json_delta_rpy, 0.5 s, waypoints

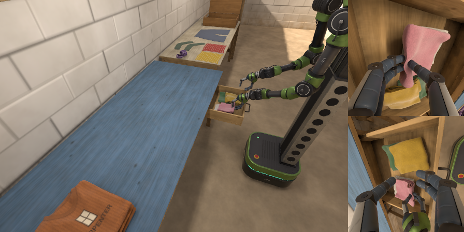R 438 -106 852, 44 0 -90, -90 -1 -44, 42, tips 0 -30 146, 12 29 147, -12 29 147. L 471 61 738, 43 0 -90, 90 1 43, 4, tips 0 12 146, 12 -10 147, -12 -9 147. Base. Camera 482 1379 1725, 30 -69 -67, -92 -38 -2

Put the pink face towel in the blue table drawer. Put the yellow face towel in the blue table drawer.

{"right": {"position": {"x": 0.0, "y": 0.1, "z": 0.0}, "thumb": {"thumb_x": 0.0, "thumb_y": -0.6, "thumb_z": -0.4}, "index": {"index_x": 0.0, "index_y": -0.1, "index_z": 0.0}, "middle": {"middle_x": 0.0, "middle_y": -0.4, "middle_z": -0.1}}, "left": {"position": {"x": -2.7, "y": 0.6, "z": 14.0}, "rotation": {"roll": -0.2, "pitch": -0.7, "yaw": 0.0}, "grip": 0.00, "thumb": {"thumb_x": 0.0, "thumb_y": -19.6, "thumb_z": -9.7}, "index": {"index_x": 0.0, "index_y": 14.6, "index_z": -6.3}, "middle": {"middle_x": 0.0, "middle_y": 15.7, "middle_z": -6.7}}, "base": {"forward": 0.4, "left": 0.0, "turn_left": 0.0}}
